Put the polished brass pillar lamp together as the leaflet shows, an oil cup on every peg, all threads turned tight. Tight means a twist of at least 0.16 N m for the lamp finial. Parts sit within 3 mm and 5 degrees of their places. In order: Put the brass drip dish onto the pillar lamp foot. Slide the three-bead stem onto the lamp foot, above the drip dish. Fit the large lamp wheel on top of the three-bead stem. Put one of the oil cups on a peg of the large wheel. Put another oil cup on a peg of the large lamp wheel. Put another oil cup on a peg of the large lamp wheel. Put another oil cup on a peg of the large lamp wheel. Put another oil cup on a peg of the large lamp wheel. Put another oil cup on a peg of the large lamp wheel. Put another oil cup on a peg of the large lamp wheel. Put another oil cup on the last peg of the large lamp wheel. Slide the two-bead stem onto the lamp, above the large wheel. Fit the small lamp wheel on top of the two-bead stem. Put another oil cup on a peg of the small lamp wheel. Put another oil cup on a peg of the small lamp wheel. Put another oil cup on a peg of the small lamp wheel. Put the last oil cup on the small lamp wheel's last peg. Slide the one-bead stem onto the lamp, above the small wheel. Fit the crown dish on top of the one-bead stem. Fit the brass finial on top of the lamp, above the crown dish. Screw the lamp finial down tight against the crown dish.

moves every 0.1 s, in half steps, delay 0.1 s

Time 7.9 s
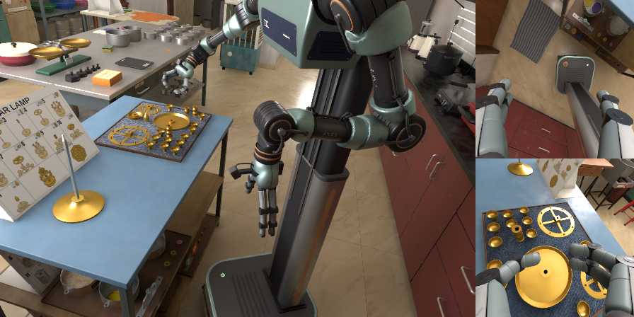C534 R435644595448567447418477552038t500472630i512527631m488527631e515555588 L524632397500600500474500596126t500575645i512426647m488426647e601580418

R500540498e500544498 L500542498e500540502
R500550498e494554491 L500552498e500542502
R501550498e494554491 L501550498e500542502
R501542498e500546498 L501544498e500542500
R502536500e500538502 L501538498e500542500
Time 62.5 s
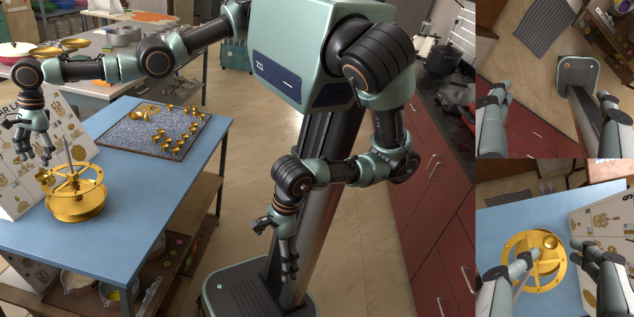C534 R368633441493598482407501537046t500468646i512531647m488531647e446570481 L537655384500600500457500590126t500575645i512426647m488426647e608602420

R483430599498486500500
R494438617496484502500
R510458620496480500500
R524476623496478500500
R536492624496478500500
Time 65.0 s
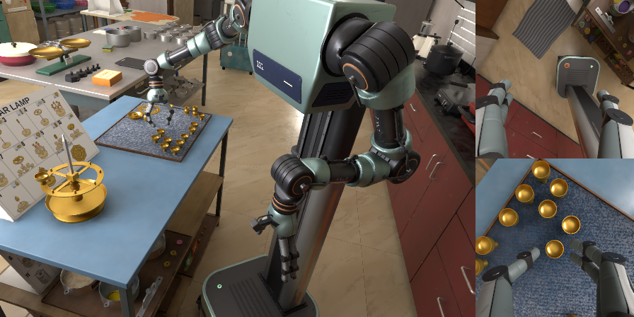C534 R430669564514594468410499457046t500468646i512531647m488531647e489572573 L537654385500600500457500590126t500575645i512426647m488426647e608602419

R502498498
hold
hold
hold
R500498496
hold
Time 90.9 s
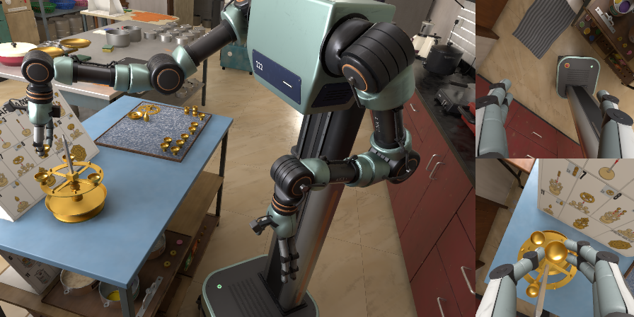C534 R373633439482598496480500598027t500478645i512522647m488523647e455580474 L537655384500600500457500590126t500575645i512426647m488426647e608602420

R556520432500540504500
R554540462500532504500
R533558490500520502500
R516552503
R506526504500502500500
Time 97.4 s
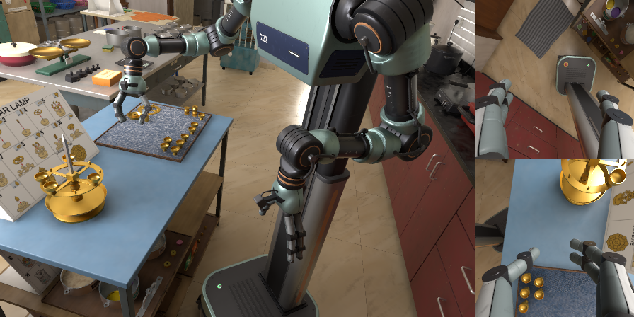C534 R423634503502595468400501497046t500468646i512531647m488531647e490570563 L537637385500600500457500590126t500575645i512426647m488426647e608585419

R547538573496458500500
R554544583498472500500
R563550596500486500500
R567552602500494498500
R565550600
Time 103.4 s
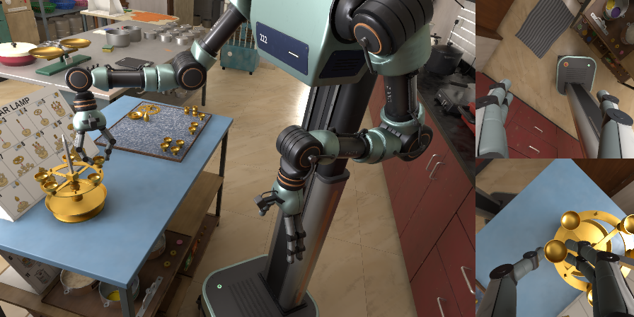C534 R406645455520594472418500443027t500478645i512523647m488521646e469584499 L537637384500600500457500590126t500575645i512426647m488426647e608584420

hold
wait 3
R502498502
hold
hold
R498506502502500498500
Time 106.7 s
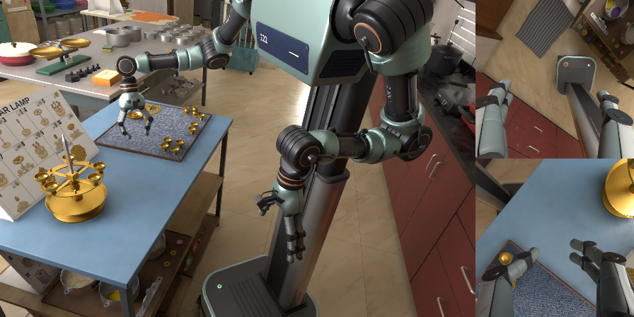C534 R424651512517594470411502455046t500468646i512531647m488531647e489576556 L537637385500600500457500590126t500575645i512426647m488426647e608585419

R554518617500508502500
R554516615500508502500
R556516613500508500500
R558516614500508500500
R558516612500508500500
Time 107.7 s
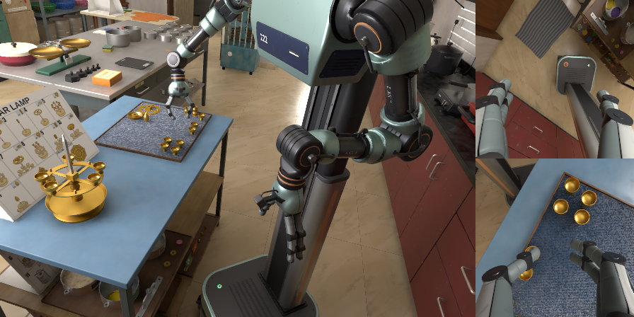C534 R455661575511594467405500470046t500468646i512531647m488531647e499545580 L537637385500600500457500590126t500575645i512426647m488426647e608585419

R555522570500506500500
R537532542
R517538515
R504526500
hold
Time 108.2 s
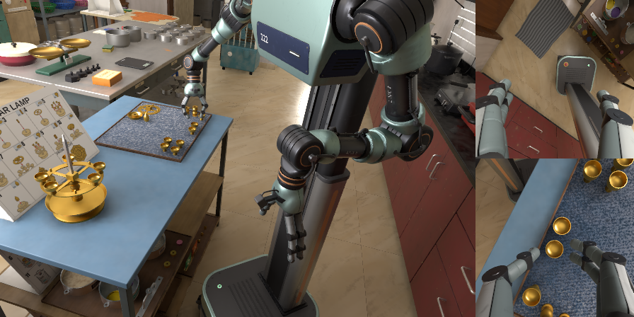C534 R465669589509594466404500474046t500468646i512531647m488531647e504557576 L537637385500600500457500590126t500575645i512426647m488426647e608585419

R500498498502500500500
hold
R502500500t500505500i500495500m500496500
R502514502i500494500m500495500
R504528502t500505500i500494500m500495500
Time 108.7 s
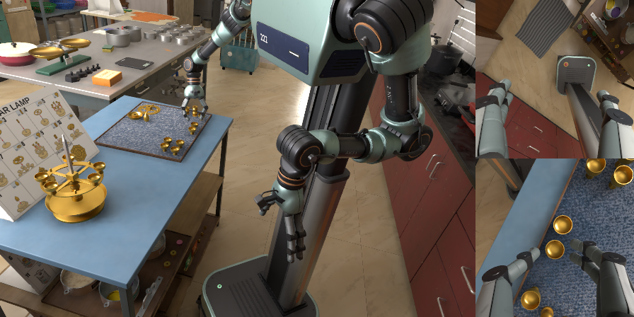C534 R465670589509594467404500474041t500470646i512529647m488529647e503559575 L537637385500600500457500590126t500575645i512426647m488426647e608585419

R504534500502502500500t500505500i500494500m500495500
R502528498t500505500i500494500m500495500
R502516498t500505500i500494500m500495500
Rt500501500i500499500m500495500
Rt500503499i500497499m500499500
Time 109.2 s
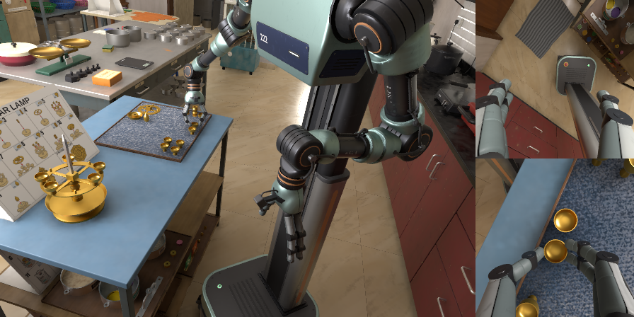C534 R466677589509594467403500475030t500476646i512523647m488523647e501566569 L537637385500600500457500590126t500575645i512426647m488426647e608585419

Rt500507498i500494498m500497499
Rt500510497i500492497m500494498
hold
hold
Ri500492498
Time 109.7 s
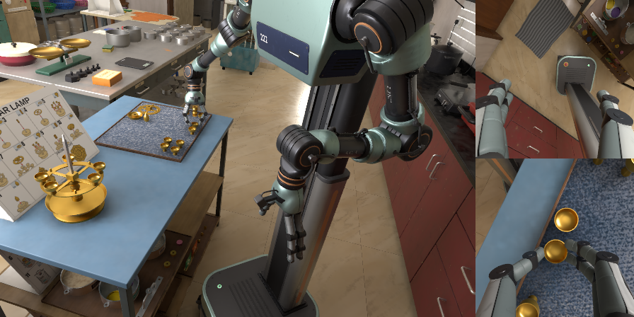C534 R466678589509594468403500475028t500477646i512522647m488522646e502566569 L537637385500600500457500590126t500575645i512426647m488426647e608585419

hold
R500498496
hold
hold
hold
R500478498
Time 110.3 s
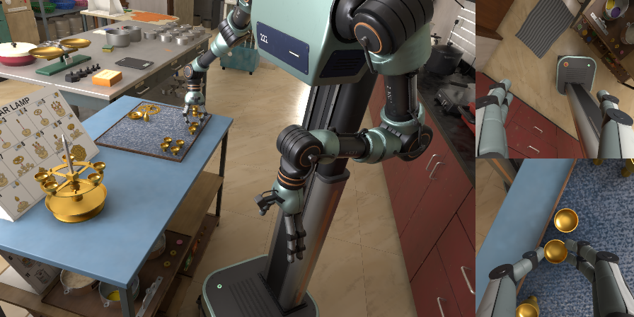C534 R466678589509594468403500475028t500477646i512522647m488522646e502566569 L537637385500600500457500590126t500575645i512426647m488426647e608585419

R498456496
R487446487
R474446468
R450456439
R428464417
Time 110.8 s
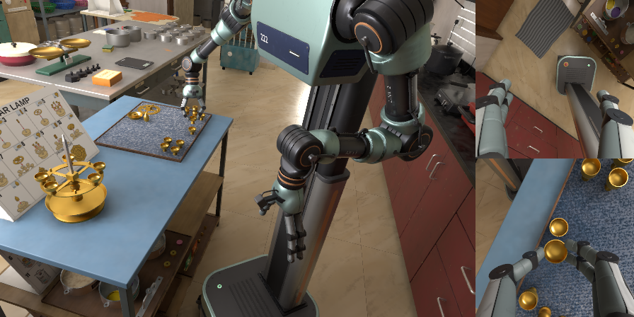C534 R461666584509594468403501474028t500477646i512522647m488522646e501550578 L537637385500600500457500590126t500575645i512426647m488426647e608585419

R415468405
R414468408
R413466404
R417468405498500500500
R417468405498502502500
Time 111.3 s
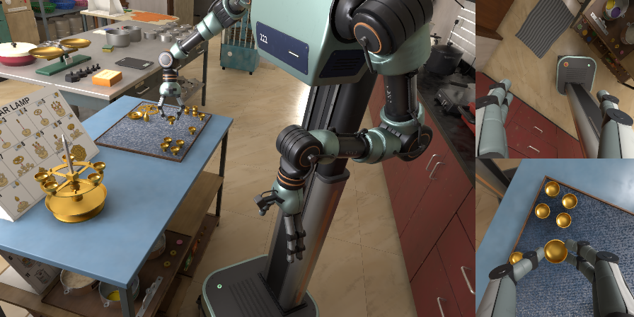C534 R438658559509594468403501474028t500477646i512522647m488522646e494554575 L537637385500600500457500590126t500575645i512426647m488426647e608585419

R415468403500508502500
R420470407500520500500
R419470405498532500500
R421470403500538502500
R421470399500540502500
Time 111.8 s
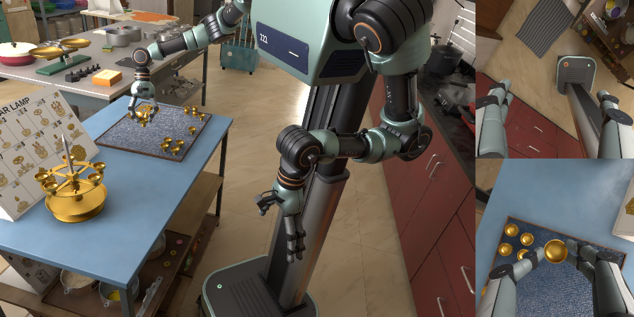C534 R415650533503594466400500492028t500477646i512522647m488522646e486568562 L537637385500600500457500590126t500575645i512426647m488426647e608585419

R425470403500540500500
R425470399500542500500
R427472397500542502500
R429474395500542502500
R433474392500542500500
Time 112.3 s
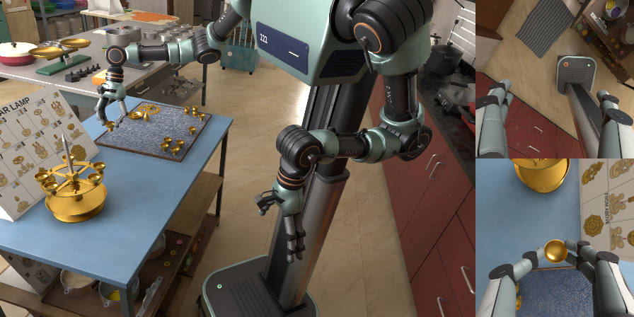C534 R391642502488594468406500535028t500477646i512522647m488522646e475580539 L537637385500600500457500590126t500575645i512426647m488426647e608585420

R437476392500540502500
R440478390500540502500
R444480383500542502500
R452482381500542502500
R462486382500540502500
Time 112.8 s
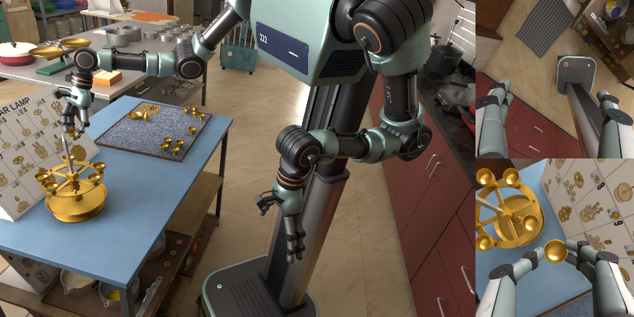C534 R375638474478594474424500565028t500477646i512522647m488522646e464581508 L537637384500600500457500590126t500575645i512426647m488426647e608585420

R479498391500534502500
R494510408500526502500
R504532444500514502500
R506546476500506500500
R504532496
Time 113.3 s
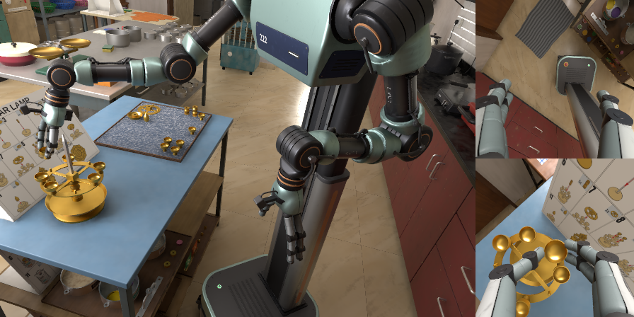C534 R371642451472594480442499581028t500477646i512522647m488522646e461576490 L537637384500600500457500590126t500575645i512426647m488426647e608584420

R502508502
hold
hold
hold
hold
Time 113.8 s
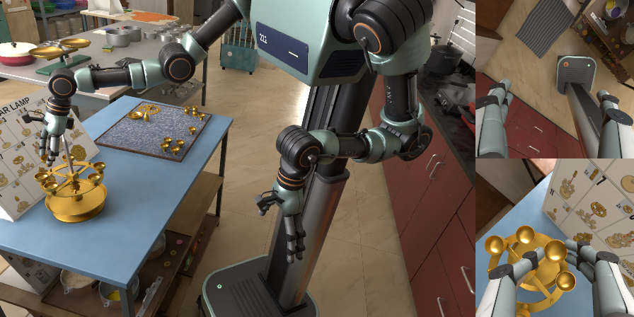C534 R371645450472594480442500582028t500477646i512522647m488522646e461576490 L537637384500600500457500590126t500575645i512426647m488426647e608584420

R502498502
R502498504
hold
hold
hold
R504506500498500500500
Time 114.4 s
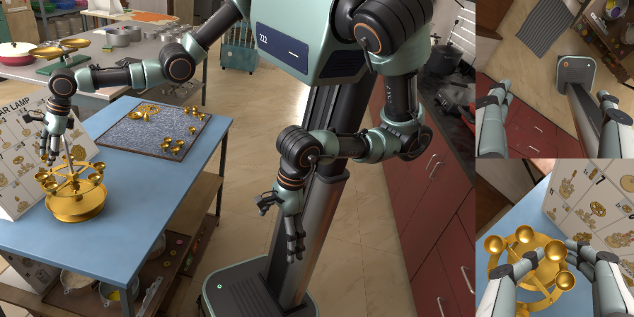C534 R371645451472594480442500582028t500477646i512522647m488522646e461576490 L537637384500600500457500590126t500575645i512426647m488426647e608585420

R504514498496500500500
R502516500496500500500
R500512500
R502512500
R502510500
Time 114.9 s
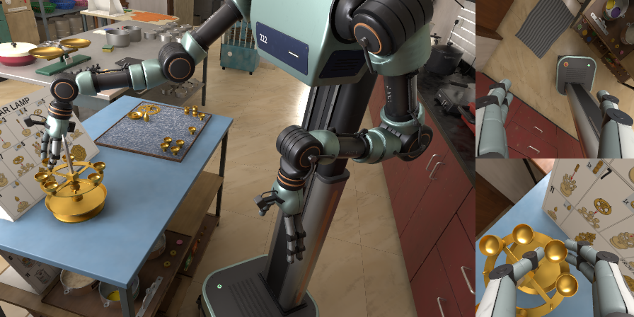C534 R371649450472593478442502582028t500477646i512522647m488522646e460576490 L537637384500600500457500590126t500575645i512426647m488426647e608585420

R502504500
R502500500
hold
hold
R502498502500498500500t500507498i500495499m500496499
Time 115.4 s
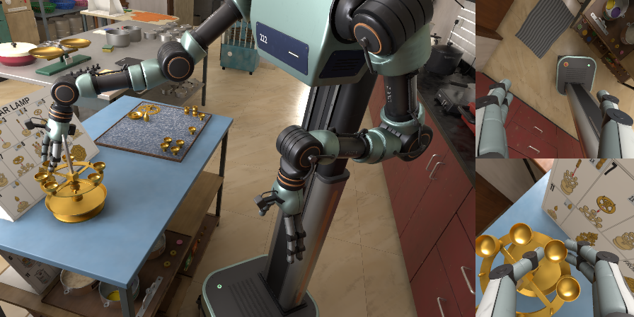C534 R371650450472593478442502582028t500477646i512522647m488522646e460575490 L537637384500600500457500590126t500575645i512426647m488426647e608585420

R502498502500496500500t500502500i500498500m500498500
R502496502500496500500t500499500i500501500m500501500
R502490502500496500500t500498500i500502500m500502500
R500468502500500500500t500497500i500503500m500504500
R501446510500504500500t500496500i500504500m500504500
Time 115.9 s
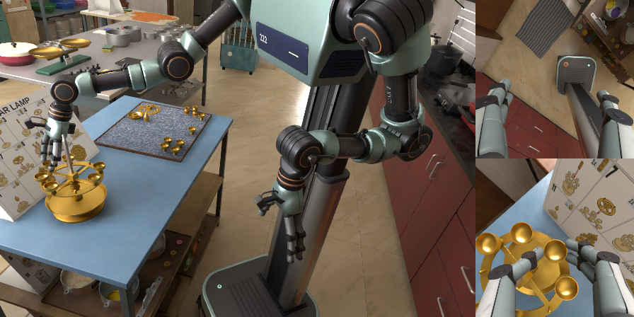C534 R371647451473593477440502580033t500474646i512525647m488524647e460576490 L537637384500600500457500590126t500575645i512426647m488426647e608585420

R502446534502498498500t500494500i500506500m500506500
R510460563504486496500m500505500
R536486588506472494500
R565510602507462491500
R581522603509458491500
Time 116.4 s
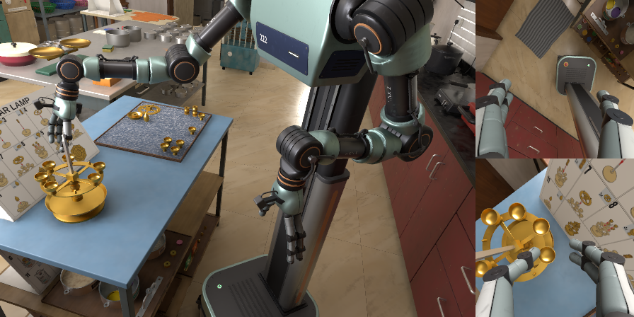C534 R378641469481596478427501568045t500468646i512530647m488530647e466582506 L537637384500600500457500590126t500575645i512426647m488426647e608585419

R587526598509456491500
R591530598511456491500
R588530592512458493500
R592534594512456495500
R592532592512458495500
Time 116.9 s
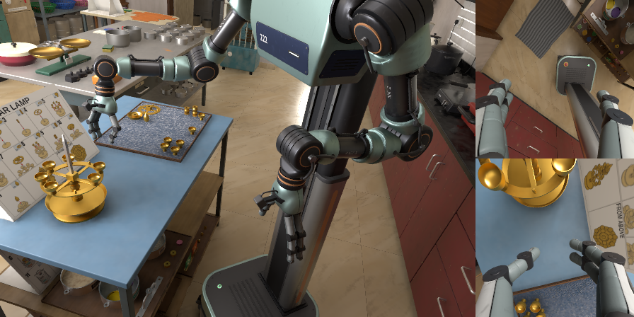C534 R405650498496599484404500529045t500468646i512531647m488531647e481587531 L537637384500600500457500590126t500575645i512426647m488426647e608585419

R592532594512458497500
R590532592512458497500
R590532590512458497500
R590532592512458499500
R586530586512460501500
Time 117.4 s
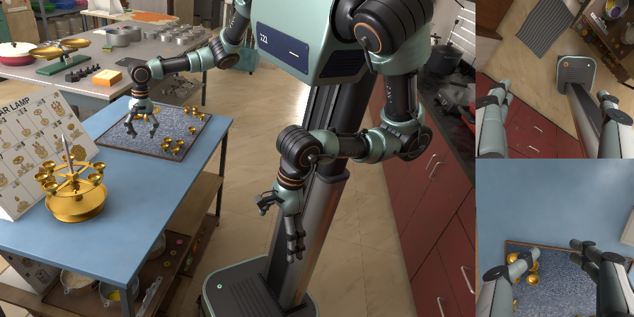C534 R428659522501600494400500493045t500468646i512531647m488531647e498579556 L537637385500600500457500590126t500575645i512426647m488426647e608585419

R579532579512464501500
R556542554508476501500
R528548526504488502500
R511532509502496500500
R502510500
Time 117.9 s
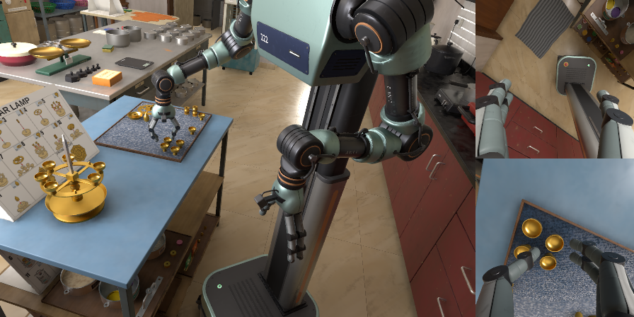C534 R440669535500600500404500474045t500468646i512531647m488531647e506575562 L537637385500600500457500590126t500575645i512426647m488426647e608585419

hold
hold
R504514502t500505500i500495500m500495500
R504532504t500506500i500494500
R504534502t500506500i500494500m500495500
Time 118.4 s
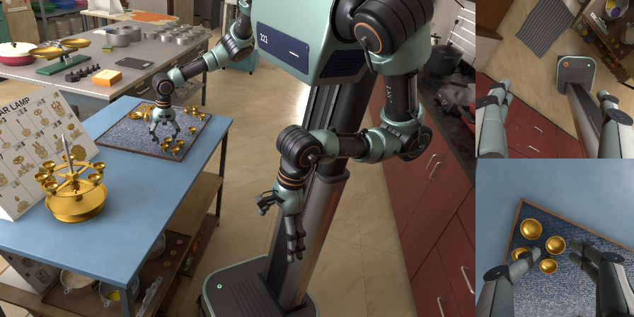C534 R441673535501600500403501474038t500472646i512527647m488527647e506578560 L537637385500600500457500590126t500575645i512426647m488426647e608585419

R502528498t500506500i500494500m500495500
R500516498t500506500i500494500m500495500
Rt500506500i500499500m500495500
Rt500502499i500498499m500499499
Rt500505498i500495498m500497499
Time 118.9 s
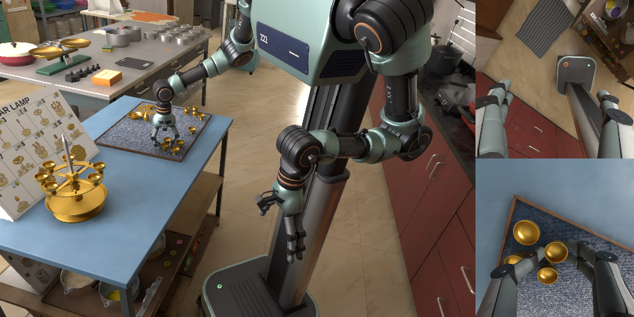C534 R441677535500600500403501474029t500477646i512523647m488523647e507581557 L537637385500600500457500590126t500575645i512426647m488426647e608585419

Rt500508497i500492498m500494498
Rt500507498m500495499
Rt500507498
Ri500494498m500495499
hold
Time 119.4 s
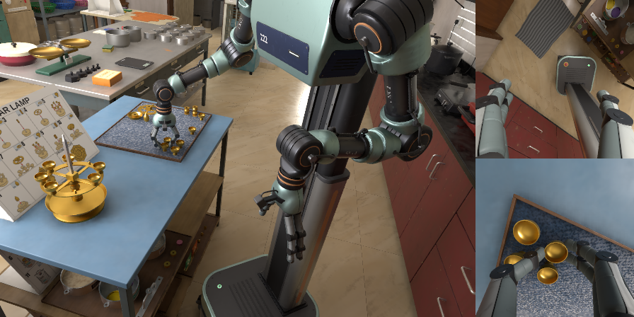C534 R441677535500600501403500474027t500478646i512522647m488523647e507581557 L537637385500600500457500590126t500575645i512426647m488426647e608585419

hold
R502498500
R502492500t500508497i500493498
R500464498m500494498
R495434488498498500500
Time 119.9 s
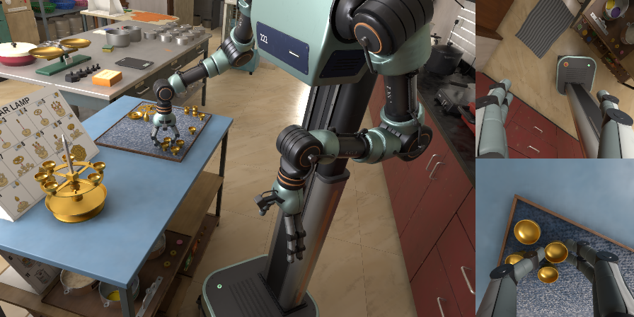C534 R441674535500600500403500474027t500478645i512522647m488523647e507578559 L537637385500600500457500590126t500575645i512426647m488426647e608585419

R487428461498488500500
R475430428500478500500t500509497i500492498
R466434404500470500500
R459436393500466500500m500494498
R456438387500462500500
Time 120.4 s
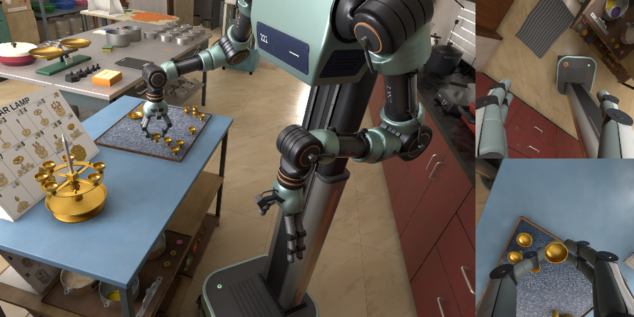C534 R433655515500600499411500454027t500478645i512522647m488522646e502582553 L537637385500600500457500590126t500575645i512426647m488426647e608585420

R456442389500462500500
R456444383500462500500
R458452385502464500500
R456458385502462500500
R454462377500460500500
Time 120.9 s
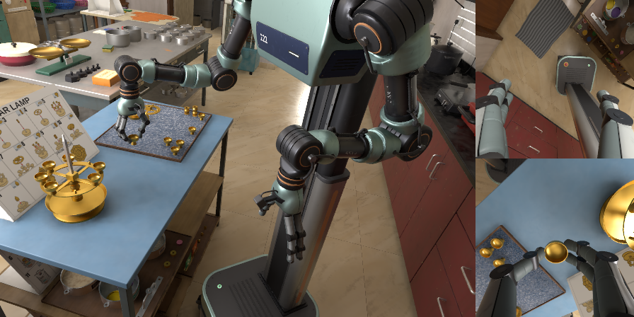C534 R420642484500600500434500425027t500478645i512522647m488522646e491594518 L537637384500600500457500590126t500575645i512426647m488426647e608585420

R456470379500462500500
R456478379500460500500
R454484377498460502500
R454490381498460502500
R458494389500462502500
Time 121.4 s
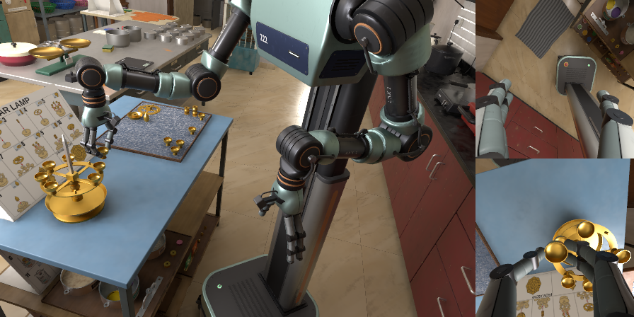C534 R407637450501600500467500406027t500478645i512522647m488522646e478587485 L537637384500600500457500590126t500575645i512426647m488426647e608585420

R461498396500466502500
R468504414498472502500
R476512433498478500500
R485530461498486500500
R495542486
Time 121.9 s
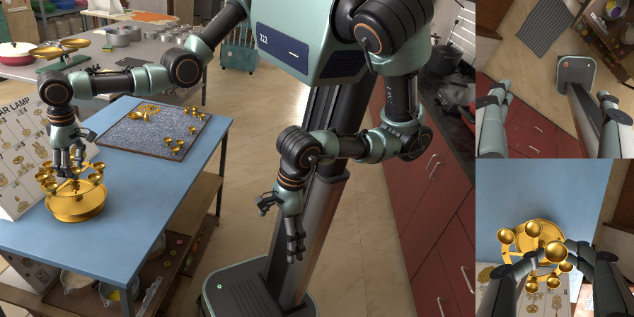C534 R399640428501600500491500400027t500478645i512522647m488522646e466571470 L537637384500600500457500590126t500575645i512426647m488426647e608584420

R502532500
hold
hold
hold
R500506500502500502500
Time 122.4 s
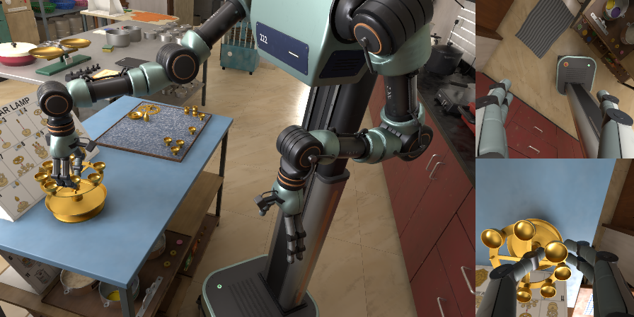C534 R399644428501600500491500400027t500478645i512522647m488522646e465570470 L537637384500600500457500590126t500575645i512426647m488426647e608584420

R500514500504500504500
R500516500
R502514502502500502500
R502512502
R502510502
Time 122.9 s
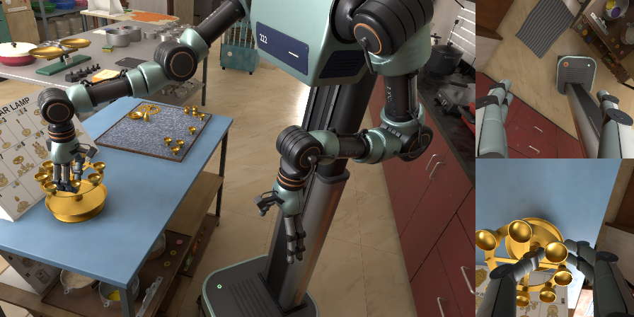C534 R399649427499600502491502400027t500478645i512522647m488522646e463568468 L537637384500600500457500590126t500575645i512426647m488426647e608585420

R502504502
R502500502
hold
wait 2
R502498502500498500500t500505499i500496499m500497499
R502498502500496500500t500501500i500499500m500499500
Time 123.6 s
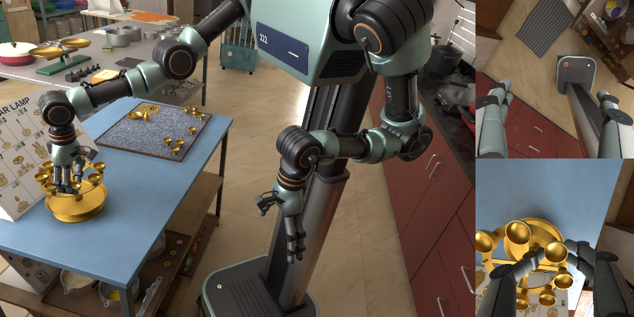C534 R398650428499600502491502400027t500478645i512522647m488522646e463567468 L537637384500600500457500590126t500575645i512426647m488426647e608584420

R502496502500496500500t500499500i500501500m500501500
R502492502500496500500t500498500i500503500m500503500
R502478502500502500500t500497500i500504500m500504500
R504462506500506500500t500492500i500508500m500507500
R508458524500500500500m500505500
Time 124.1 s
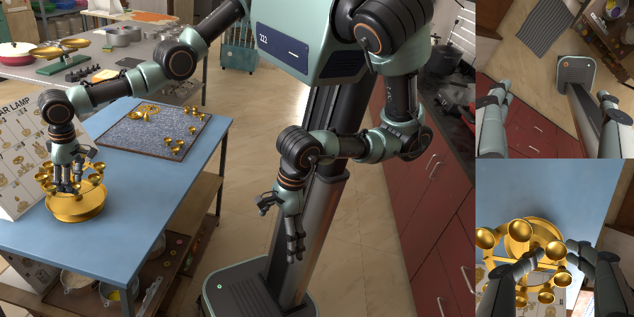C534 R398647428499600502492502400034t500475646i512526647m488526646e465570469 L537637384500600500457500590126t500575645i512426647m488426647e608584420

R509462547500494500500
R513474577500486498500i500501499
R519484599500480498500m500501500
R524490619500478500500
R527492630500476500500
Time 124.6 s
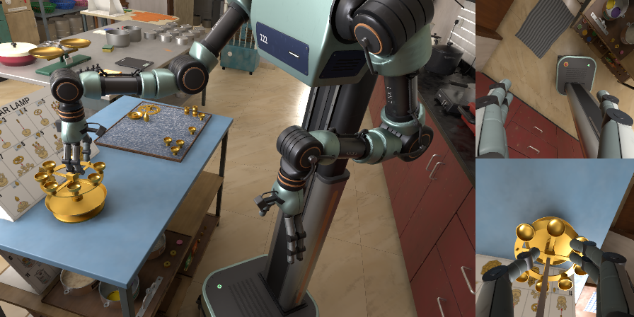C534 R402640446499600502503502400045t500468646i512531646m488530646e475585484 L537637384500600500457500590126t500575645i512426647m488426647e608585419

R531496630500474498500
R537500628500474498500
R542506625500474498500
R549510627500474498500
R554516621500476500500
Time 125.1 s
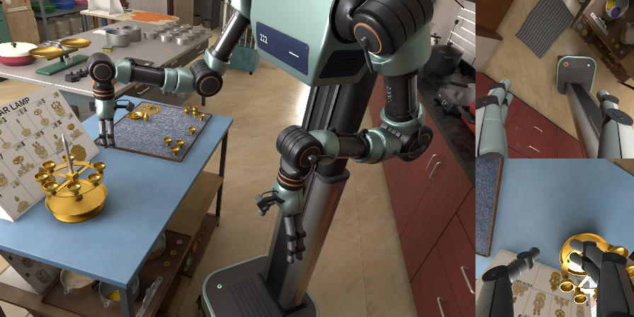C534 R411640481499600501528501404045t500468646i512531646m488531646e485592518 L537637384500600500457500590126t500575645i512426647m488426647e608585419

R560522618500474500500
R564526612500474498500
R569532608500476498500
R573536603500476498500
R577540601500476498500
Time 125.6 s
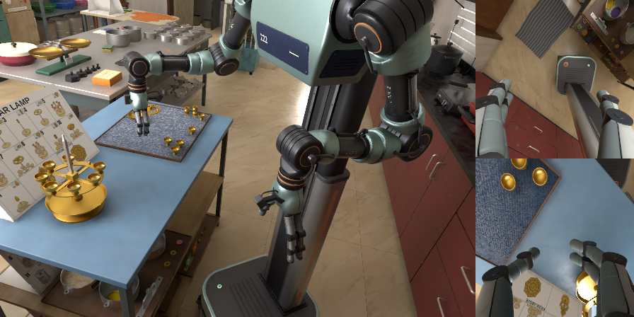C534 R429648513499600500550501413045t500468646i512531646m488531646e499579556 L537637385500600500457500590126t500575645i512426647m488426647e608585419

R579544595500476500500
R580546591500478500500
R578544583500478498500
R571548577500480498500
R546552551500488500500
